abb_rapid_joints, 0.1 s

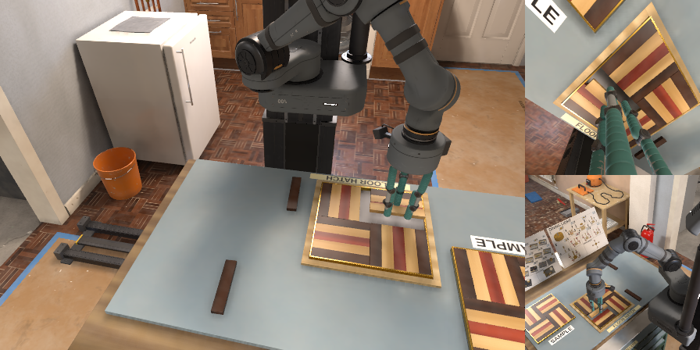R joints 25 -84 44 93 -13 51 -42, 414 281 58, 0 -1 -100, 100 -4 0, 35. Torso joints 819. Base. Camera 1062 117 667, -75 -17 -64, -19 98 -4
MoveAbsJ [25.2,-83.9,43.8,93.0,-13.4,50.7,-42.2], vmax, fine, tool0;
g_MoveTo 35.4;
Set_torso [818.5];
Set_base [0.0,0.0,0.0];

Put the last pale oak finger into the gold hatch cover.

MoveAbsJ [25.2,-84.0,43.9,93.1,-13.4,50.5,-42.0], vmax, fine, tool0;
g_MoveTo 25.7;
Set_base [0.0,0.2,0.0];
